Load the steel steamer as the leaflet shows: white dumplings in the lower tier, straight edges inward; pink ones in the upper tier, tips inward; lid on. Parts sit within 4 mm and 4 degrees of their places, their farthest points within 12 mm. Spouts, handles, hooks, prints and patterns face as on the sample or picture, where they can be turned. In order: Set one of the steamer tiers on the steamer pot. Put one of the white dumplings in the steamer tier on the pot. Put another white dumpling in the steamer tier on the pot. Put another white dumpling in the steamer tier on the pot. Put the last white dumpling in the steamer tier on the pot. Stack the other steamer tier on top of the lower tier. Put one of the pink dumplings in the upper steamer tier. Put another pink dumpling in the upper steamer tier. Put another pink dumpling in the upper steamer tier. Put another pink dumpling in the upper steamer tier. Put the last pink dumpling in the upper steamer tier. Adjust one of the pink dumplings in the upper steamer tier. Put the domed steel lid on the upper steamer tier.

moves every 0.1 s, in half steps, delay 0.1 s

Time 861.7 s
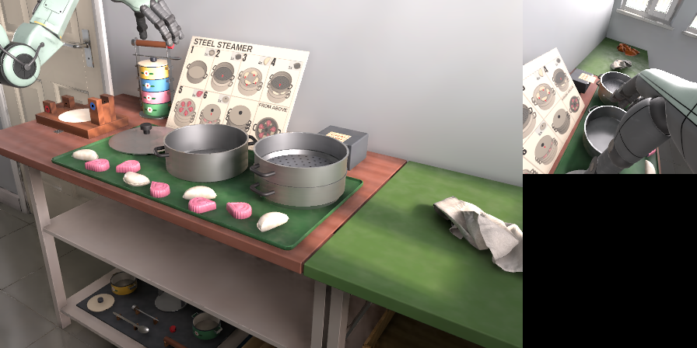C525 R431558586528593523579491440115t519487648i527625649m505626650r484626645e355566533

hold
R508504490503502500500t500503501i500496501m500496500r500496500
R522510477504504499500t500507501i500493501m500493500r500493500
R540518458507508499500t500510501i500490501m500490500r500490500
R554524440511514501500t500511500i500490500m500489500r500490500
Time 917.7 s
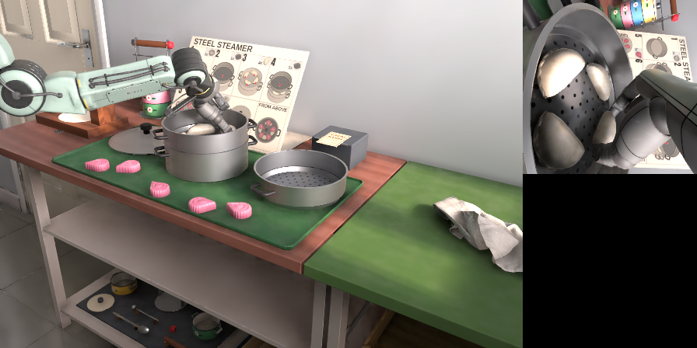C525 R475614558554581522463500593033t519522649i519594650m508554576r486552567e376569496

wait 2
Rt500506499i501494499
Rt500502500i500498500
Rt500499500i500501500
hold
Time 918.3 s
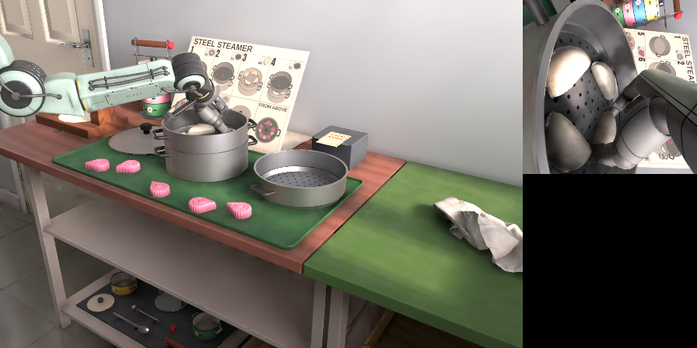C525 R475616558555581521464500593033t519522649i519594650m508554576r486552567e376570496

Rt500499500i500501500
Rt500499500i500501500
Rt500497500i500503500
Rt500491500i500507500m500499504r500498504
Rt501488500i500509500m500498508r500497507
Rt501489500i500509500m500498509r500497509
Ri501504500m500499508r500498508
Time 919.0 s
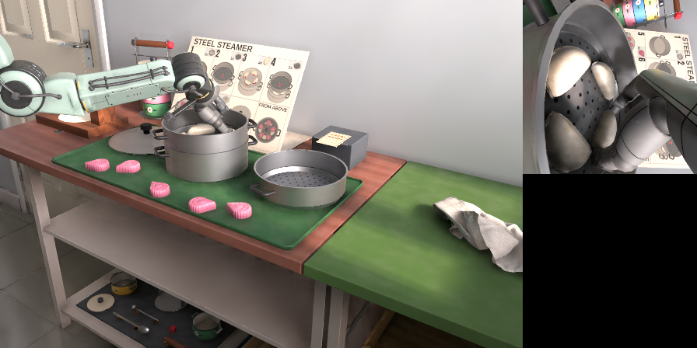C525 R475616558555581521464500593046t519513649i519602650m508553579r486550570e376570496

Ri500501500m500500506
Rr500500503
Rm500501502r500500502
hold
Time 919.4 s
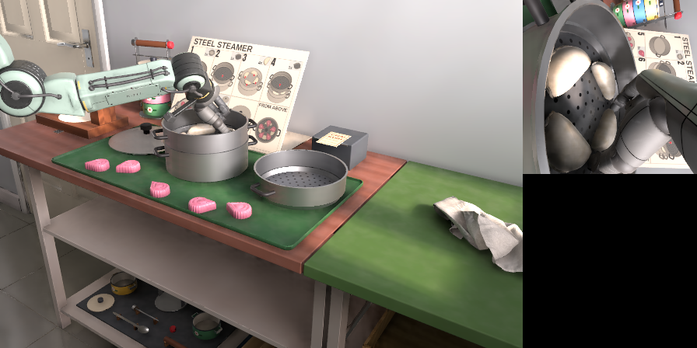C525 R475616558555581521464500593053t519506649i519606650m508552589r487548579e376570496

R499500501m500500501
R499496501
R499482501
R500466500499504501500
R504460499497514506500
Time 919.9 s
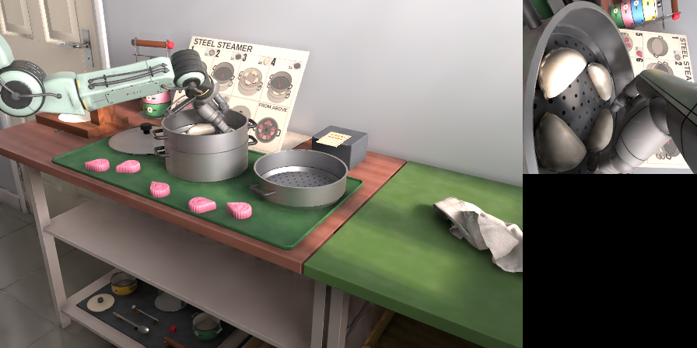C525 R475613558555581521465500593054t519506649i519606650m508552590r487548580e376570496

R507464496495526510500
R509468495494530514500
R509472495494530514500
R510474493495530513500
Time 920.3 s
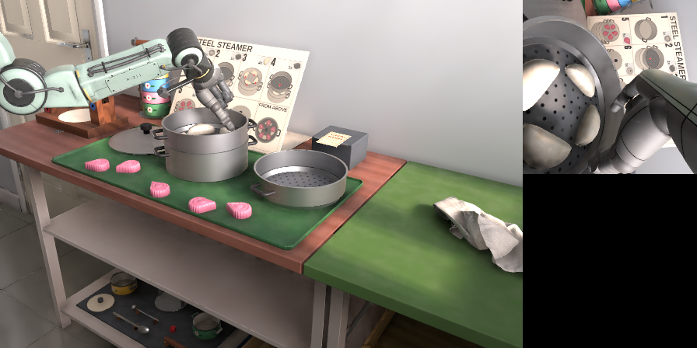C525 R476605556550586507483502599054t519506649i519606650m508552590r487548580e376569498

R509476492496532514500
R510474493496532514500
R510474493498528513500
R509478495498524510500
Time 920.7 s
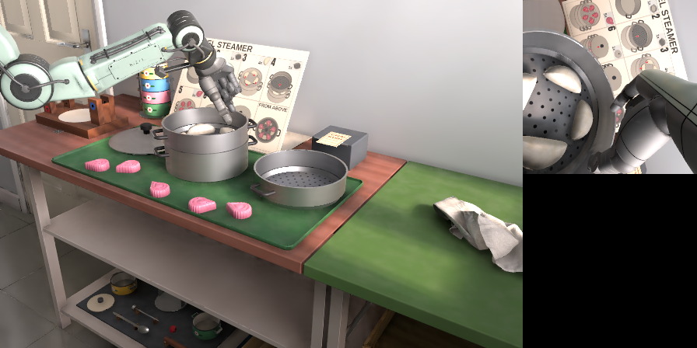C525 R478600554541591494507504600054t519506649i519606650m508552590r487548580e378567500

R504486496498518507500
R501492499
R500498500501502501500
R500500500
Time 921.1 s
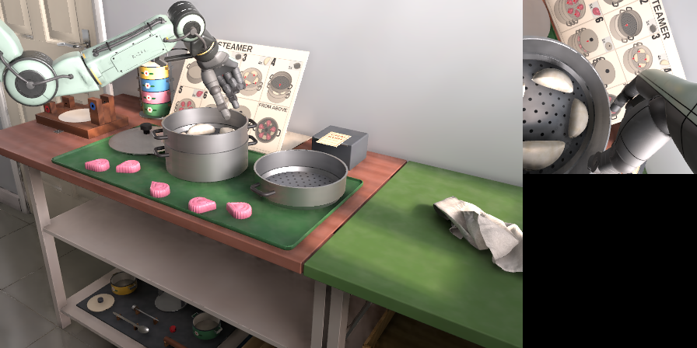C525 R479597553536593489517505598054t519506649i519606650m508552590r487548580e380566501

hold
hold
Rt500498500i501503500m500500505r500500501
Rt500492501i503509501m499503524r500498515
Rt500486500i506514500m497528549r498513546
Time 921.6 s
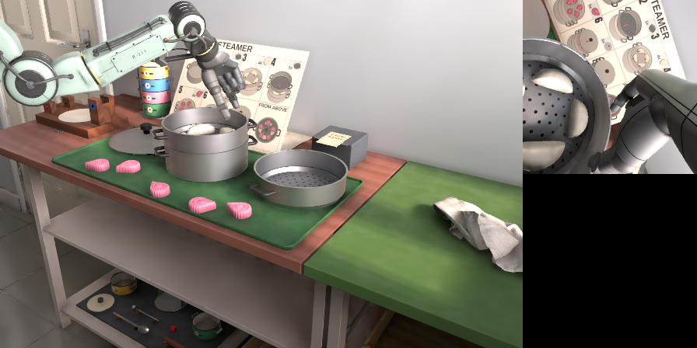C525 R479597553536593490517504598054t519506649i519606650m508552591r487548580e380566501

Rt500484499i507512500m497564553r497547563
Rt500489498i505510498m498561534r497575548
Rm500542511r499565520
Rm501521500
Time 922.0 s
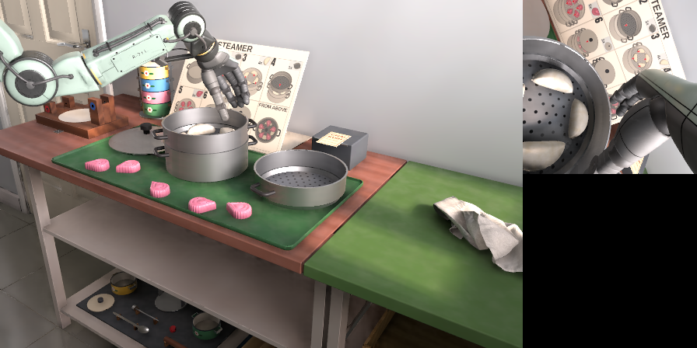C525 R479597553536593490517504598105t519489648i526622650m505605650r483589645e380566501

Rt500499500r500513498
R501500499t500501501i500496501m500497500r500500499
R506500492498508504500t500505501i500492501m500489500r500494500
R512498486500518508500t500508501i500489501m500488500r500490500
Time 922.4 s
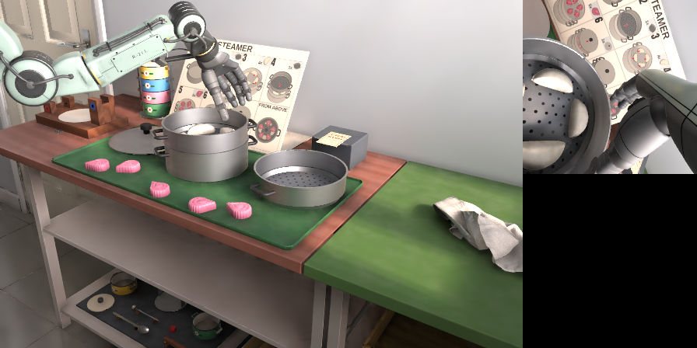C525 R479598553535593489518505598115t519488648i527623650m505621650r484623645e380566501

R518498481502528511500t500511501i500489500m500490500r500489500
R522500477502532514500t500510501i500490500m500491500r500489500
R525500474502532514500t500507499i500490500m500489500r500489500
R524500473502534514500t500505499i500489500m500489500r500489500
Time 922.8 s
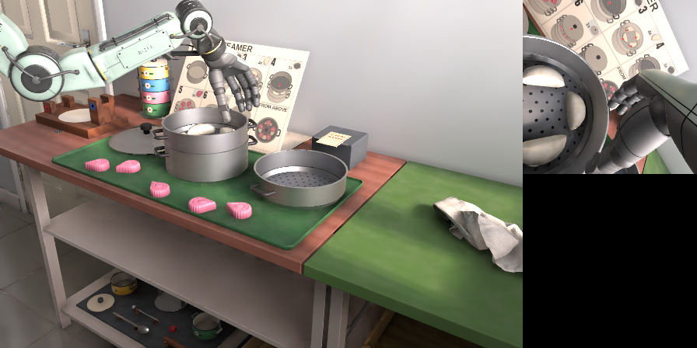C525 R482597549525596484535506593091t519500650i527610650m505609650r484611645e384563502

R522500474504534513500t500507499i500489500m500489500r500489500
R522500474505532512500t500509500i500489500m500489500r500489500
R522502474506532513500t500510500i500489500m500489500r500489500
R524502473506532513500t500510500i500489500m500489500r500489500
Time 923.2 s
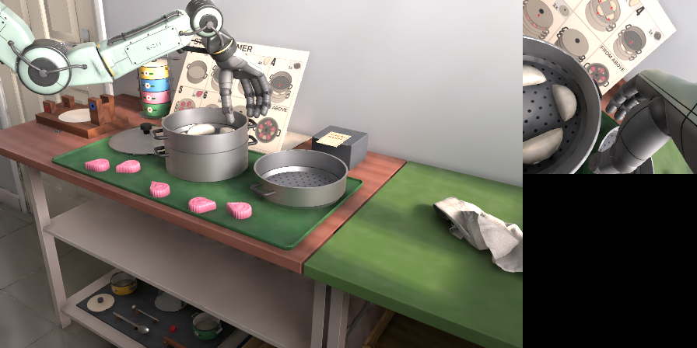C525 R487598543510598483557509581069t519508649i527597650m505595650r484597646e388560501

R523504471508534512500t500510500i501489500m500489500r500489500
R521504473508534512500t500510500i501494500m500495500r500493500
R521504473509532510500t500511500i500494500m500495500r500495500
R521504473508532509500t500511500i500496500r500496500
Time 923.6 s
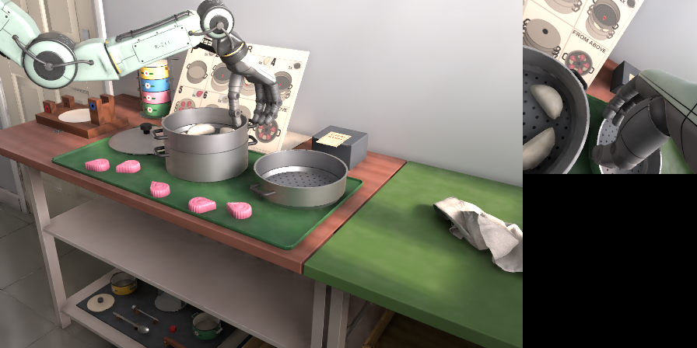C525 R492599536494599489577512562043t519521649i528583650m505582650r484584646e393556500

R521506473510534508500t500502499
R523506471511534509500t501512498i500492498m500496499
R520506471511532509500t500502500i500499500m499500500
R520506471511532506500t500503500i500501500m500501500
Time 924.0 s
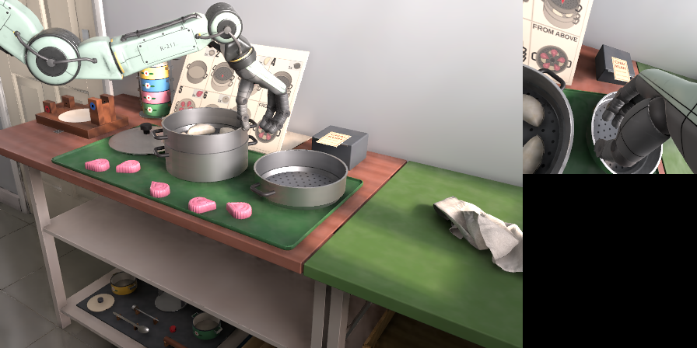C525 R496600530485599500590514541027t520531648i527577649m505578650r484580646e396553497

R520508471513534505500t500502500i500501500m500500499
R518506473513534505500t500501500i500502500m500501500
R518506473513532505500
R520508471513532505500
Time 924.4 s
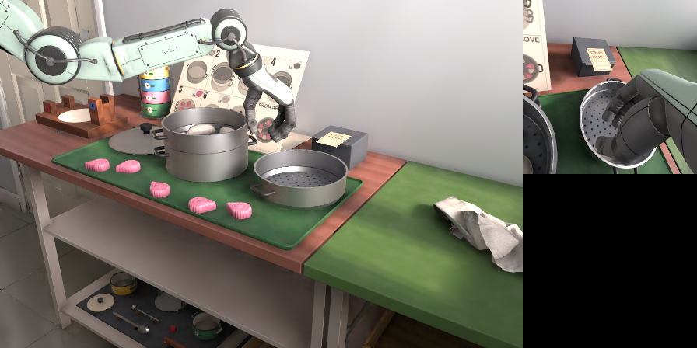C525 R501602525482597514597515518027t520533648i527579650m505579649r484580646e398552494

R518508473514534504500
R517506471513534502500
R516508470513534502500
R515508472514534501500
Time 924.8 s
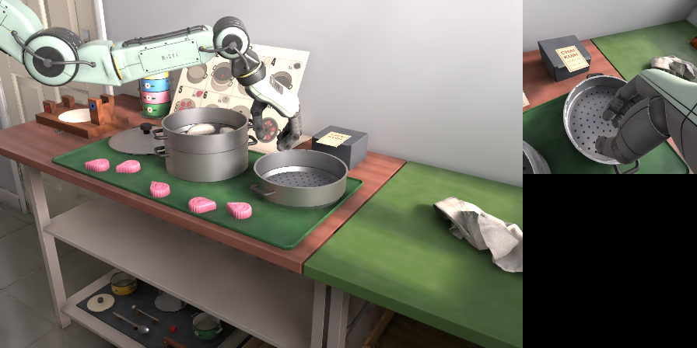C525 R505603520484595527598517497028t520533648i527580650m505580650r484580646e399552491

R515508472514532501500
R517506471513532499500
R515506472514534498500
R514508474513534496500
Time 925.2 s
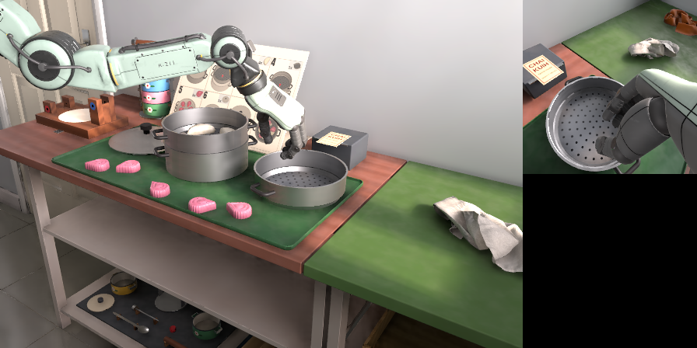C525 R509605513493591542594520472028t520533648i527580650m505580650r484580646e398553488

R515508472513534496500
R514508474513534496500
R514508474513532496500
R515508475513532494500
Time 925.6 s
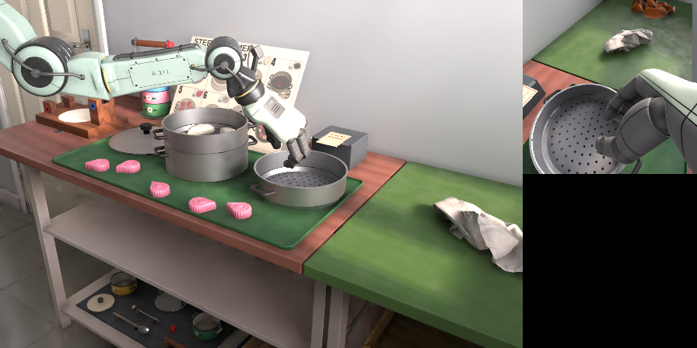C525 R513606508508586551584522450028t520533648i527580650m505580650r484580646e395556486

R515508475512534492500
R513508475510534493500
R511508476510534493500
R514508477512534492500
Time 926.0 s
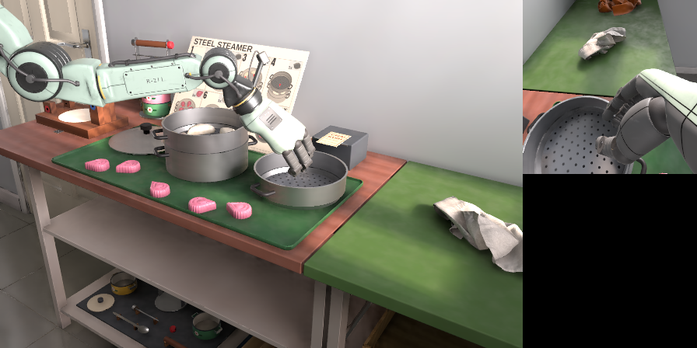C525 R517608502526580554570524432028t520533648i527580650m505580650r484580646e393558485

R514508477510534491500
R512510478509534492500
R514510479509534492500
R514506479509534489500
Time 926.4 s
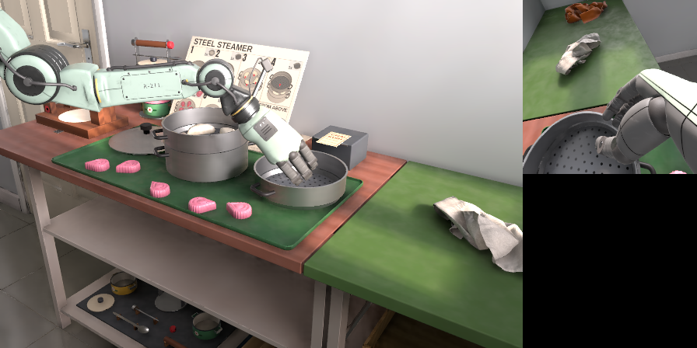C525 R521610497545573552552526418028t520533648i527580650m505580650r484580646e391560486

R514508479508534488500
R514508479506532489500
R512504484505528490500
R506504489505520493500
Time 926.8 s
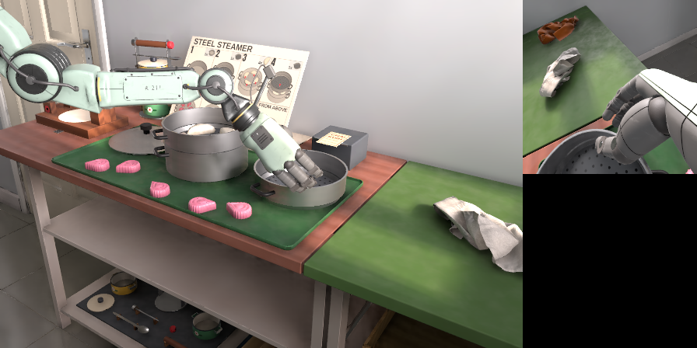C525 R525611492562566542532528410028t520533648i527580650m505580650r484580646e391559487

R503504494503510497500
hold
hold
hold
R497518500500502500500
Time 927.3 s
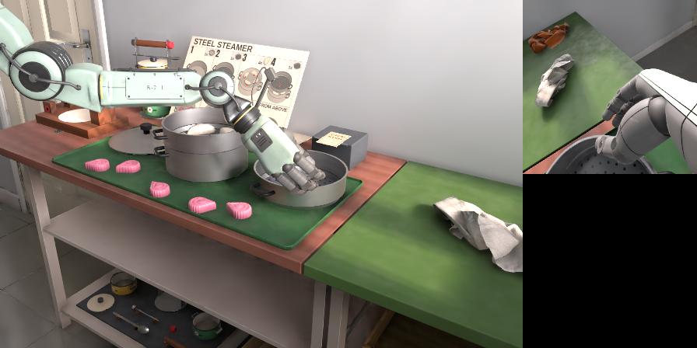C525 R526611490566564539527529408028t520533648i527580650m505580650r484580646e392559488

R497536500
R499548501
R500550500
R500544500
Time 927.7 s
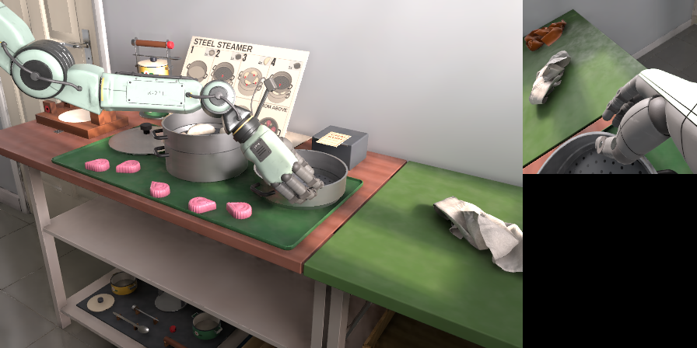C525 R526618490567564539526529408028t520533648i527580650m505580650r484580646e393557489

R499534499
R497518500
hold
hold
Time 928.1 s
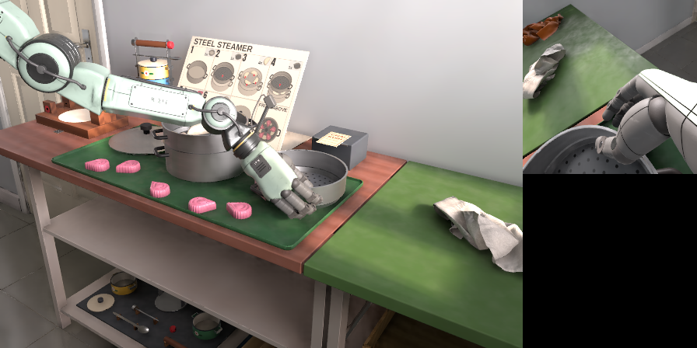C525 R526626490567564539526529408028t520533648i527580650m505580650r484580646e396555489

hold
Rt500508500i500494500m500493500r500492500
Rt502521496i501487496m500487494r500487496
Rt503523495i501487496m501487495r500487495
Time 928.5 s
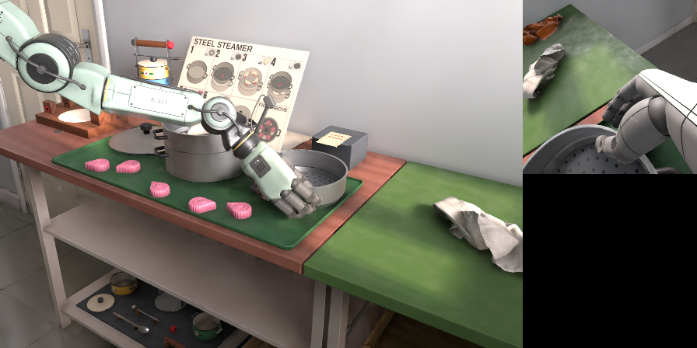C525 R526626490567564539526529408026t520534648i527579650m505579650r484579646e396555489

Rt504523493i500487495m501488494r501488495
Rt505526489i499488494m501488493r501488494
Rt505528486i499488494r501488494
R501498499500502500500i499488494m500489494
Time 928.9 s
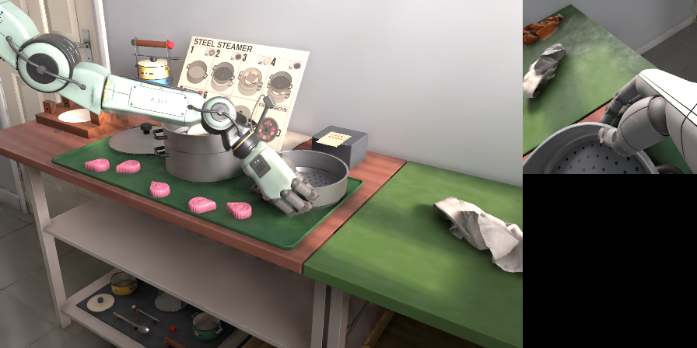C525 R526626491567564539526528408000t521547647i528564645m506568645r484564640e396555489

Ri499488494r501494497
R500498500m500492496r501497499
Rm501492496
Rr500498499
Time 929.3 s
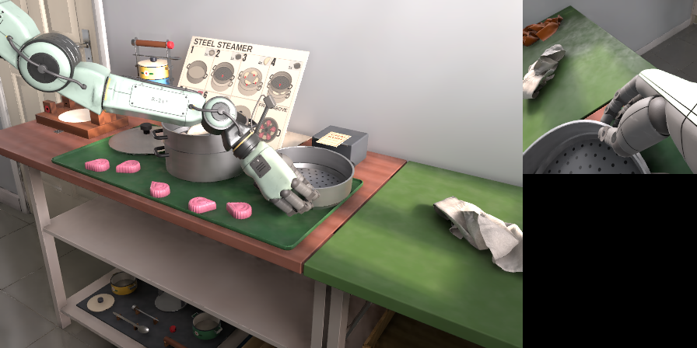C525 R526626490567564538526528407000t522547646i528565645m505567644r484561639e396555489

hold
hold
hold
R501496499
